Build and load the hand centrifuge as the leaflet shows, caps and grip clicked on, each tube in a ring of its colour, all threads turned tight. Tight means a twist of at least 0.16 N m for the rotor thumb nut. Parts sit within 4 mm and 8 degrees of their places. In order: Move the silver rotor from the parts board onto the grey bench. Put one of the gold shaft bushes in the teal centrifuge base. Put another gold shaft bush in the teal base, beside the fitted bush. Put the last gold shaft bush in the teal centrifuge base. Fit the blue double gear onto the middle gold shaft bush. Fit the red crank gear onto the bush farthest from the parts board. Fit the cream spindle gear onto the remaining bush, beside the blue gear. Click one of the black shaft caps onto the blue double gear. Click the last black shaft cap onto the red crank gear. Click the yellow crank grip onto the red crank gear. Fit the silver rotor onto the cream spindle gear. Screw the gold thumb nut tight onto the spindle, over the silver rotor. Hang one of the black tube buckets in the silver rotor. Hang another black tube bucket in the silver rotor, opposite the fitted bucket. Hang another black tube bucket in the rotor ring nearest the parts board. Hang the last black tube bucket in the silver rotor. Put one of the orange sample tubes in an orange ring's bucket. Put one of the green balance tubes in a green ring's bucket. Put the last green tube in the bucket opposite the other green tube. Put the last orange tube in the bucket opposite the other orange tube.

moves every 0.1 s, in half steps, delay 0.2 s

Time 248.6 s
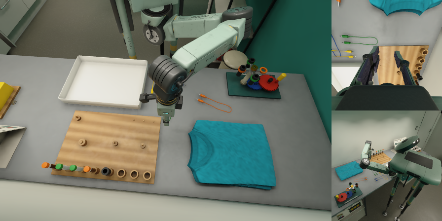C564 R494635304501600501489501401040e553587365

R392500416
R392500416
R391500415
R391506415
R394514415
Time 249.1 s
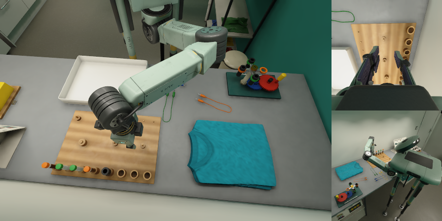C564 R465635282501600501489501401040e524589342

R407532424
R425554440
R453566460
R483564480
R500548492
